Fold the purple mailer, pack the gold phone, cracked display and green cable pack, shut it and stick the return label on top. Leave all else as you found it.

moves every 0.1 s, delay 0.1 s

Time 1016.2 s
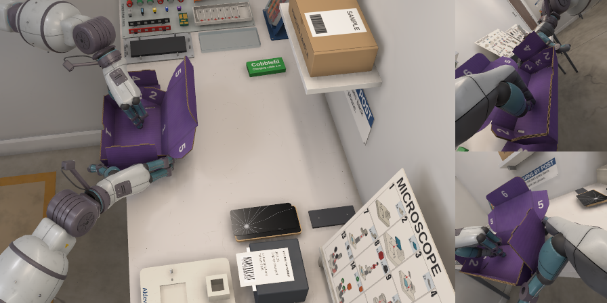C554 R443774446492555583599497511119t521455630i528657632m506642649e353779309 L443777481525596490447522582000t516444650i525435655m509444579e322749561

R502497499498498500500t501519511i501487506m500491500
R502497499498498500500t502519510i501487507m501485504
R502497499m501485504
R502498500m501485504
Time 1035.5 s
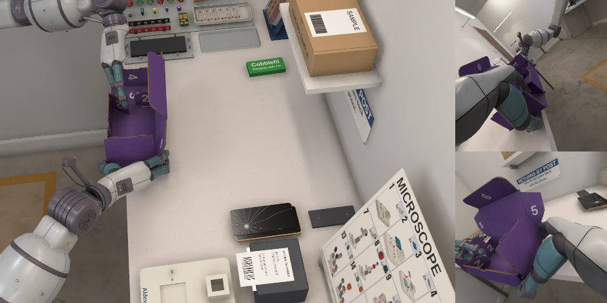C554 R443772445491557582599497513119t521482648i529638648m506627655e355777308 L429773507517594471490530595101t521489653i521396655m506341645e316756560

L502496492510499501500m500495499
L502495493510498501500m500495499
L501496493509498501500m500495498
L501496493508499500500m500495498
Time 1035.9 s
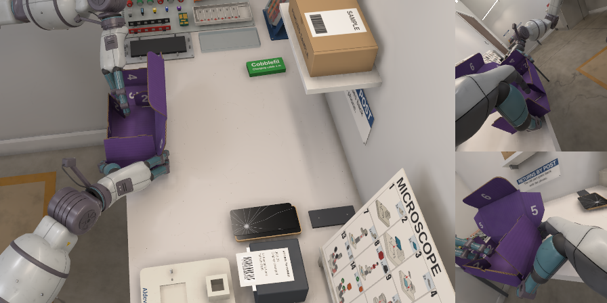C554 R443772445491557582599497513119t521482648i529638648m506627655e355777308 L430771505515598485488517598104t521489653i521396655m506334644e319752561

Rt500505501i499496501 L501496492507499500500m500495497
L501497491506499501500
L501497492504499501500m500498499
Rt501506502i499496502m500489501 L501499495502500500500
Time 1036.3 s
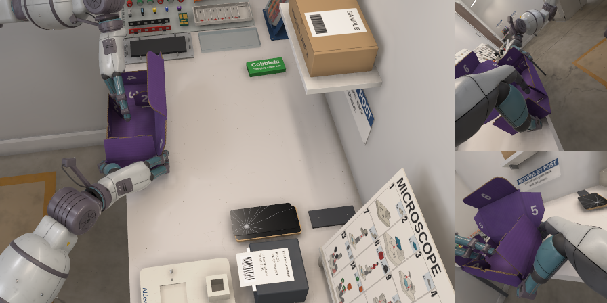C554 R443772445491557582599497513119t520482648i529637648m506628655e355777308 L430770502514599495486507599109t521492653i521396655m506329641e322749561

Rt501508502i499495502
Rm500488501
Rt501507502i499495502m500489501
Rt501506502i500496502 L500501498
Rt501505501m500490501 L499502494
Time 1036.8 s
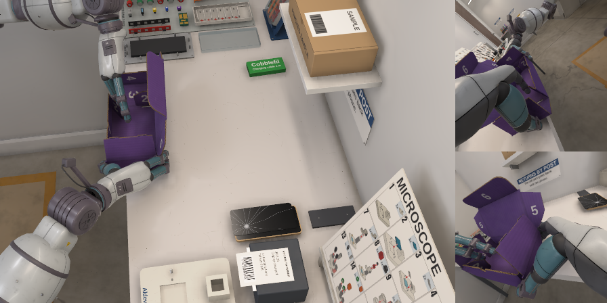C554 R443772445491557582599497513119t521483649i529637648m506628655e355777308 L431769501515599497486505599110t521492653i521396655m506328641e323749561

Ri500496502 L498502492
Rt501504500i499496501m499492500 L499502493
Ri499497501m499491500
Ri499496501m499491501
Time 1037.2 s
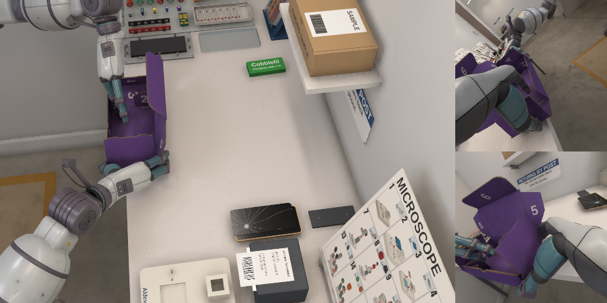C554 R443772445491557582599497513119t520483648i529638648m506628655e355777308 L430769500515599497486505599113t520495653i521396655m506328641e323749560

Rt502506502i499496502m500490501
Rm500489501 L500503499
L499503504
L498503510497501500500
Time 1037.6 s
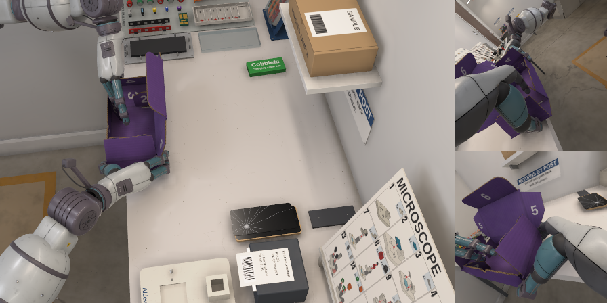C554 R443772445491557582599497513119t520483648i529639648m506628655e355777308 L430769500515599497486505599113t520494653i521395654m506328641e323749560

L498504513494501500500
Rt502504501i500496501m499491501 L498505513491501499500t501498500
Rt501503501i500497501 L498507509489502499500t500499500
Rm499492501 L499507504490502499500t500499500
